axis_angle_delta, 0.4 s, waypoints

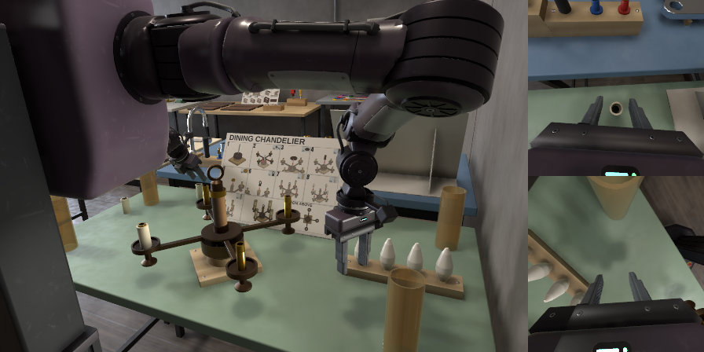R 275 -418 895, 0 0 -100, -78 63 0, 46. L 736 234 864, 56 -11 -82, -20 -98 0, 46. Base. Camera -360 -500 1308, 87 36 -33, 37 -93 -5

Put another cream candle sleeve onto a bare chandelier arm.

right position: 0.0 0.0 0.0
left position: -0.2 -0.2 -4.6; rotation: 0.10 0.10 0.99 0.5
base: 0.0 0.0 0.0
